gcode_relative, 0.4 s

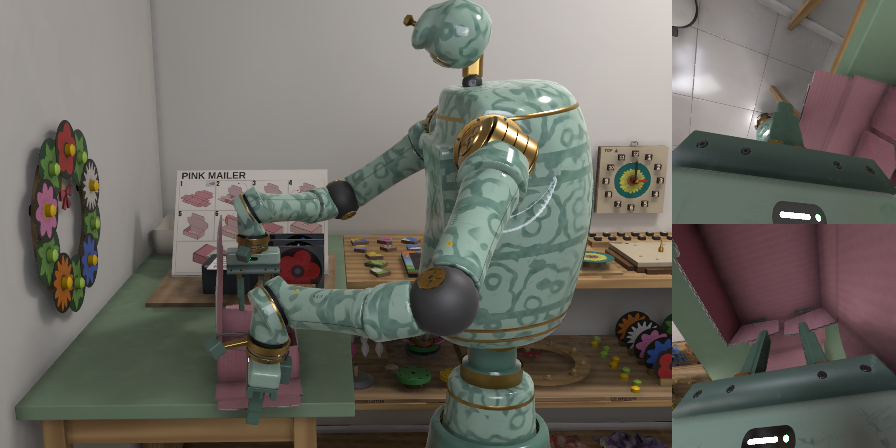R 492 -94 74, 2 1 -100, 99 11 2, 40. L 454 298 17, 21 -15 -97, 10 -98 18, 0. Base. Camera 315 1429 600, 0 -97 -22, -100 0 -1

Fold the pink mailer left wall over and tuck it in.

T1 G91 G1 X0.0 Y0.0 Z0.0 A0.0 B0.0 C0.0 S41.0
T2 G91 G1 X0.8 Y-16.9 Z9.7 A-6.9 B-0.2 C0.3 S0.1
